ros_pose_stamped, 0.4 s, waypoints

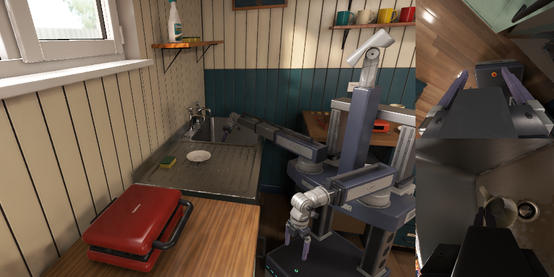R 182 -891 795, 65 22 -73, -62 -40 -67, 5. L 466 118 732, 0 0 -100, 0 -100 0, 80. Camera 1139 614 1564, -45 -81 -38, -87 49 -4
right_pose: {position: {x: 0.1817, y: -0.8907, z: 0.7946}, orientation: {x: -0.803, y: 0.469, z: -0.240, w: 0.279}}
right_gripper: {position: 0.0055}
left_pose: {position: {x: 0.4655, y: 0.1177, z: 0.7317}, orientation: {x: -1.000, y: 0.000, z: 0.000, w: 0.001}}
left_gripper: {position: 0.0800}

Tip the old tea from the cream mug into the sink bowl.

right_pose: {position: {x: 0.1811, y: -0.9282, z: 0.7616}, orientation: {x: -0.883, y: 0.396, z: -0.171, w: 0.187}}
right_gripper: {position: 0.0000}
left_pose: {position: {x: 0.4651, y: 0.1184, z: 0.7325}, orientation: {x: -1.000, y: 0.000, z: 0.000, w: 0.001}}
